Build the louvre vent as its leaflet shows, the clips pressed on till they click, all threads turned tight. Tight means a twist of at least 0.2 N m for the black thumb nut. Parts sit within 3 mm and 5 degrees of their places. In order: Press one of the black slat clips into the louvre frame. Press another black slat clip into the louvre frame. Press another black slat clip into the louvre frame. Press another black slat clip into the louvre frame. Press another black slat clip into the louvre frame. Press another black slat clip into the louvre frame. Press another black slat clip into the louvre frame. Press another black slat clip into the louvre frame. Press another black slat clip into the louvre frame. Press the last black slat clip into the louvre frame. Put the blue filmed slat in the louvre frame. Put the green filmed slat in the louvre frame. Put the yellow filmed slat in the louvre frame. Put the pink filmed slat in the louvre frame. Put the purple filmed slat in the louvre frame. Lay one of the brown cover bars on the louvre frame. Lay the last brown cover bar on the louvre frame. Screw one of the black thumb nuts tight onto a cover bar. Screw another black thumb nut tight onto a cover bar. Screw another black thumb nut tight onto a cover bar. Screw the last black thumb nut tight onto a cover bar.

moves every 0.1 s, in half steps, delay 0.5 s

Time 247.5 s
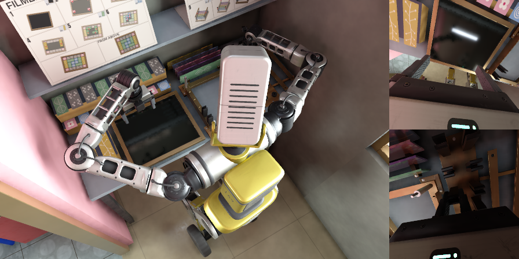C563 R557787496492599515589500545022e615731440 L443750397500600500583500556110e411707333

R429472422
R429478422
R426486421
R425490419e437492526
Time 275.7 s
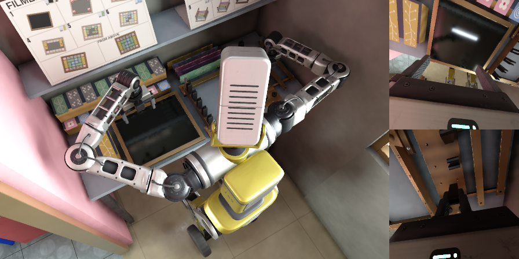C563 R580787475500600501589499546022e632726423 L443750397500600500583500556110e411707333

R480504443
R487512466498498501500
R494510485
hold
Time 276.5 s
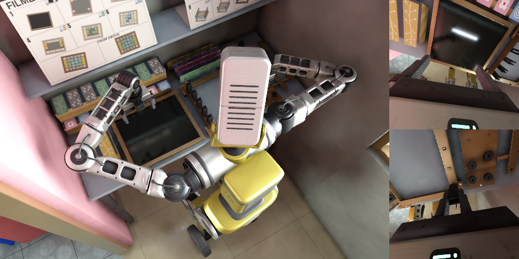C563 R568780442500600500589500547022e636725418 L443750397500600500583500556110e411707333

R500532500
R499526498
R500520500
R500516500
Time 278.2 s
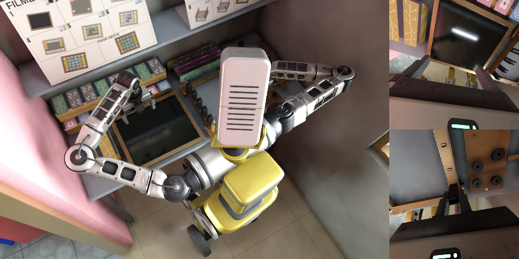C563 R567790441499600501588500547022e635725419 L443750396500600500583500556110e411707333

hold
R500496500
R500496500500500500517
hold
hold
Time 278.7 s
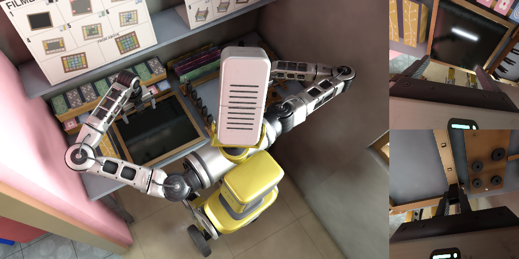C563 R567790441499600501588500547022e635725419 L443751397500600500583500556110e411707333

hold
hold
hold
R500482500
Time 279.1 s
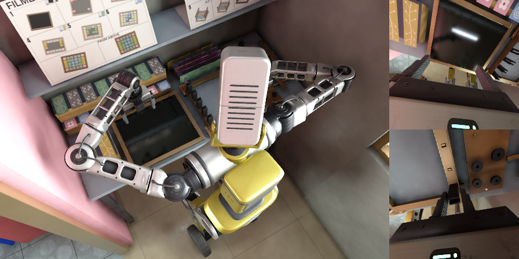C563 R567790441500600501588500547039e635725419 L443750397500600500583500556110e411707333

R500462500
R501438502
R501422508
R504420529
R510434552
R514470577
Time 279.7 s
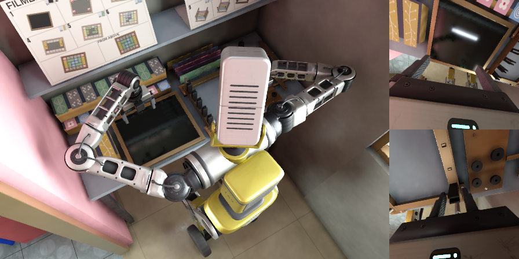C563 R567788441499600501588500547039e636725419 L443750397500600500583500556110e411707333

R516504591
R518526595499500498500
R517534593
R517538593
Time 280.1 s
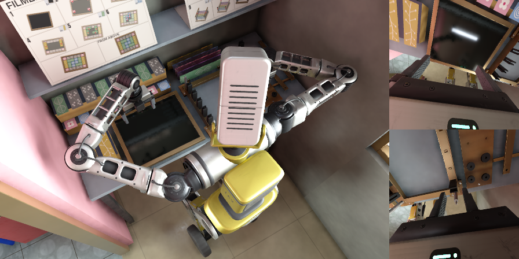C563 R568773444499600502588500547039e636724419 L443750396500600500583500556110e411707333

R517538593
R515538589500500500500
R514534581
R512526562
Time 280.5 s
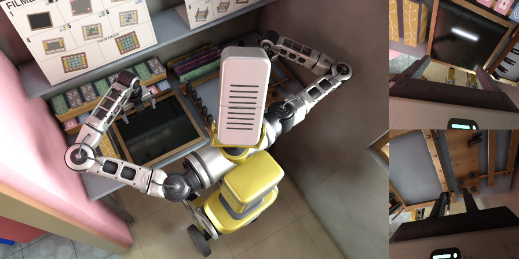C563 R571771462499600501588500547039e632726424 L443750397500600500583500556110e411707333

R509518540
R504510520
hold
hold
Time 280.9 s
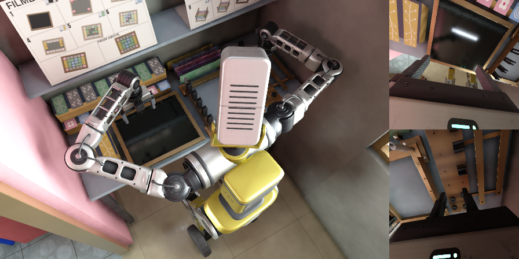C563 R574779481499600500588501547039e626729431 L443750397500600500583500556110e411707333

hold
R501514502
R501526502e499498503
R500538500499502498500e500498500
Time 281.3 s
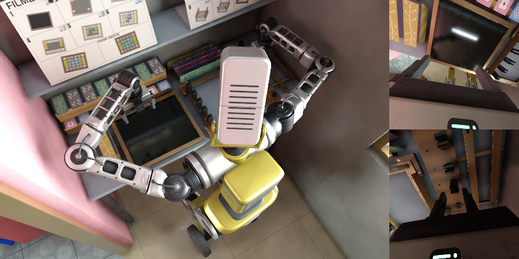C563 R576782490499600500588501547039e622730435 L443750397500600500583500556110e411707333

R500540500
R500536500
R501526502
R500514500
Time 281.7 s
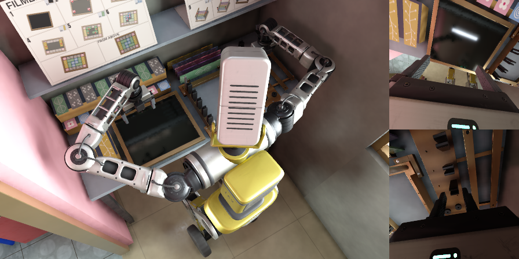C563 R576784491500600500588500547039e622731435 L443750397500600500583500556110e411707333

R500506500
hold
R500500500500500500462
hold
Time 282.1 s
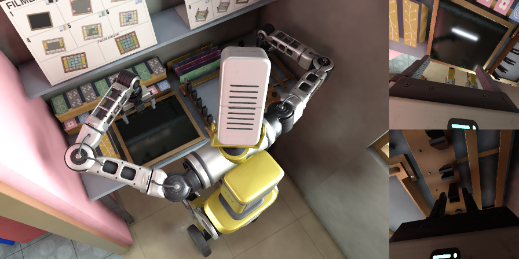C563 R576792491500600500589500546039e621731435 L443750397500600500583500556110e411707333

hold
hold
hold
hold
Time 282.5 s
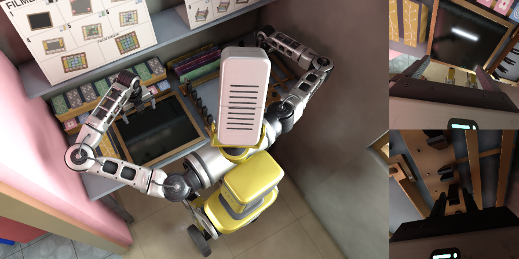C563 R576793491500600500589500546036e621731435 L443750397500600500583500556110e411707333

R500480500
R498464495
R489458470
R478464440
R469468420
R465474411
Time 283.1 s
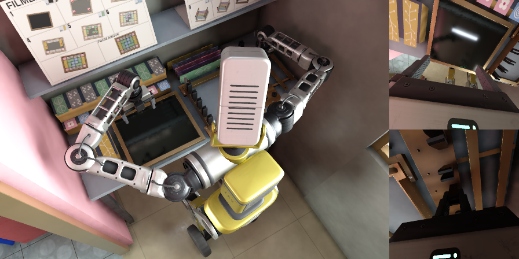C563 R576793491501600500589500546022e621731435 L443750397500600500583500556110e411707333

R466478408
R464482409
R466486412498498501500
R470492421
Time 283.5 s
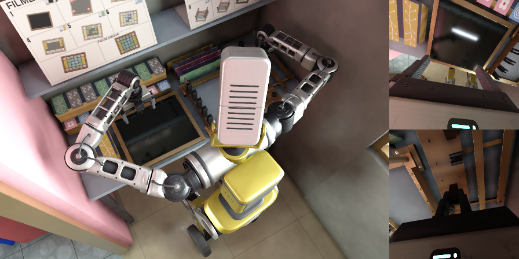C563 R573785482500600500589499546022e624730433 L443750397500600500583500556110e411707333

R480504443
R487512466
R494510485
hold
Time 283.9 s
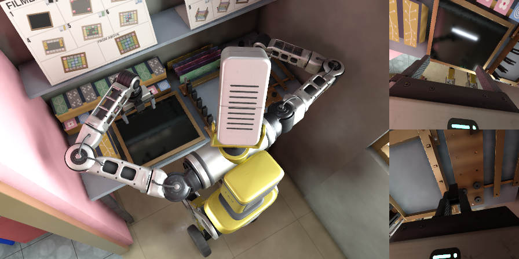C563 R566781465500600501589499546022e628728429 L443750397500600500583500556110e411707333

hold
hold
R498516501
R498530501501500502500
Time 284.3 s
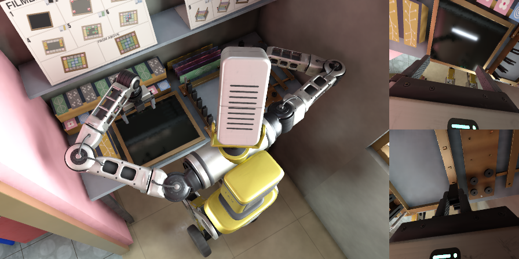C563 R561781452500600500588500547022e629728428 L443750397500600500583500556110e411707333

R500534500
R500526500
R500520500
R500516500
R500514500
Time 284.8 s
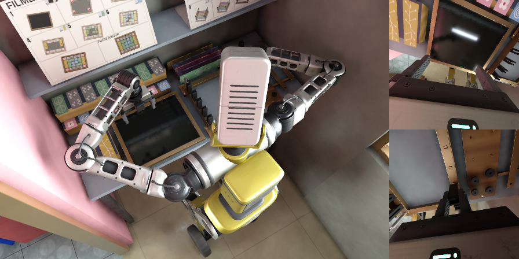C563 R561781452500600500588500547022e629728428 L443750397500600500583500556110e411707333

R500516500
R498520501
R500526500
R500526500
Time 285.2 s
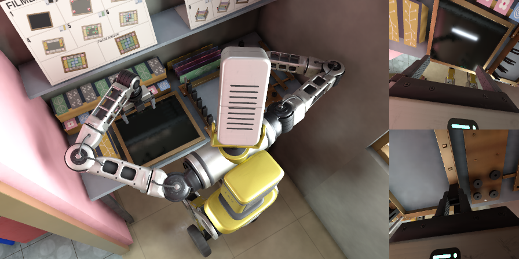C563 R561788452499600500588500547022e629729428 L443750397500600500583500556110e411707333

hold
hold
hold
R500510500
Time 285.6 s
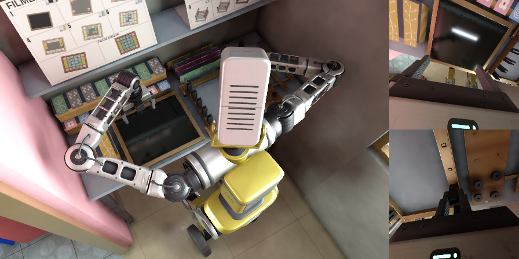C563 R561790452500600501588500547022e629729428 L443750396500600500583500556110e411707333

R500498500500500500500
R500496500
hold
hold
hold
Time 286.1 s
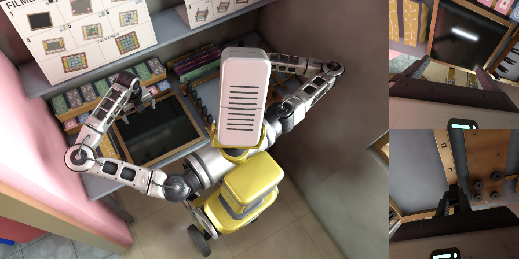C563 R561790452500600500588500547022e629729428 L443750396500600500583500556110e411707333

R500496500500500500517
hold
hold
R500500500
hold
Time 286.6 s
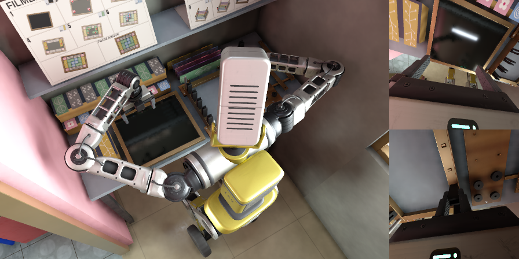C563 R561790452500600500588500547022e629729428 L443750397500600500583500556110e411707333

hold
R500478500
R500454500
R502426504
R503412516503500501500
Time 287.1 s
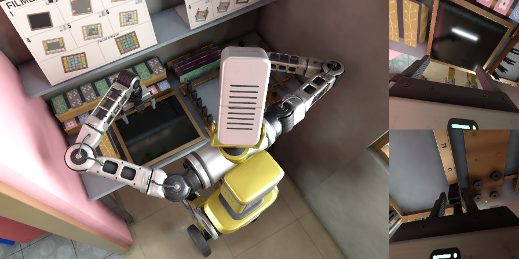C563 R561790452500600500588500547039e629729428 L443750397500600500583500556110e411707333

R509422546505500502500
R514450577505500502500
R518488597506500504500
R520520605509500505500
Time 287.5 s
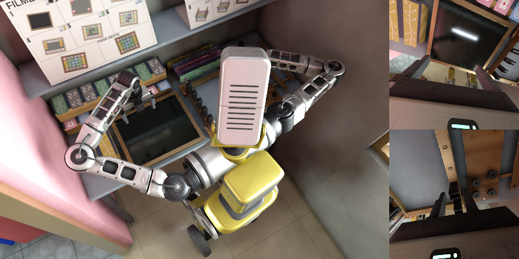C563 R561785453500600500588500547039e629728428 L443750397500600500583500556110e411707333

R521538607511500504500
R521542607511500504500
R519540603511500504500e479504522
R520538594511500504500
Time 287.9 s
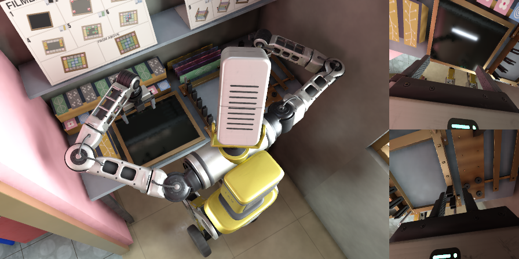C563 R563769464498600504588500547039e628727429 L443750397500600500583500556110e411707333

R515528574508500503500
R511522550505500502500
R505510526
R501504508
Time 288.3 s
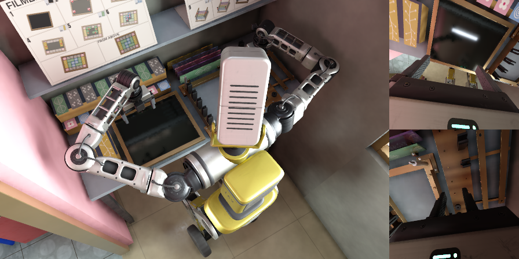C563 R568776487494599510588501547039e624729432 L443750397500600500583500556110e411707333

hold
hold
R499514503
R500530504500502500500
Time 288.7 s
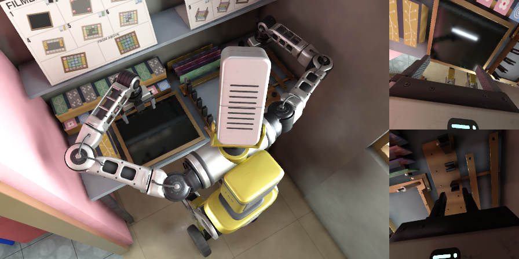C563 R570782500492599514588501547039e620730436 L443750397500600500583500556110e411707333

R498542505
R497544508502504499500
R497538508
R498528505
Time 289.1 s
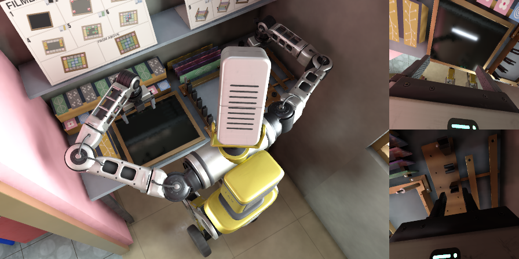C563 R570782501492599515588500547039e620730436 L443750397500600500583500556110e411707333

R499516503
R500506500
hold
R500500500500500500462
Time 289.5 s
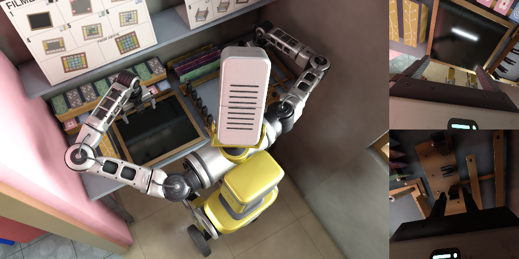C563 R570790502493599515589500545039e619732437 L443750397500600500583500556110e411707333

hold
hold
hold
hold
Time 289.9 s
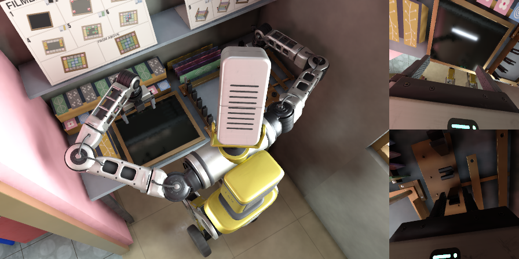C563 R570793503493599515589500545039e618733438 L443750397500600500583500556110e411707333

hold
R500480500
R498464495
R488458468
R477464438
R471468419
R467474410498498501500
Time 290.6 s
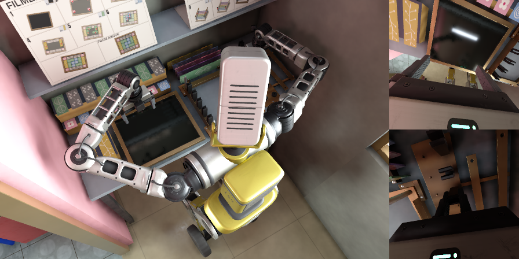C563 R570793503493599515589500545022e618733438 L443750397500600500583500556110e411707333

R465478406
R466480408498498501500
R466486412
R469492420498498501500
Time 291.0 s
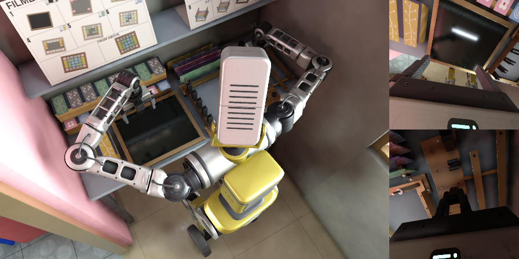C563 R567786496493598516589499545022e621731435 L443750397500600500583500556110e411707333

R479504442
R487512466
R494512485
hold
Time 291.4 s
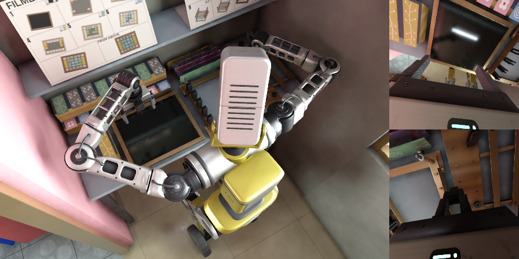C563 R560780477492598516589500546022e626729431 L443750397500600500583500556110e411707333

hold
hold
R501514502
R501528502
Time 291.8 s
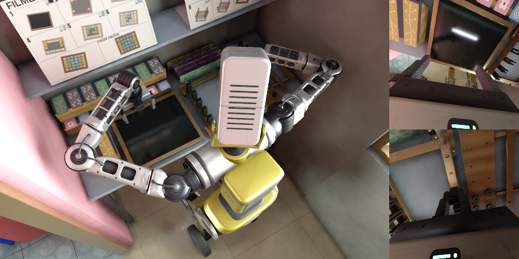C563 R555780465492599515588500547022e627729430 L443750397500600500583500556110e411707333

R501532502
R501526502
R500520500
R500516500
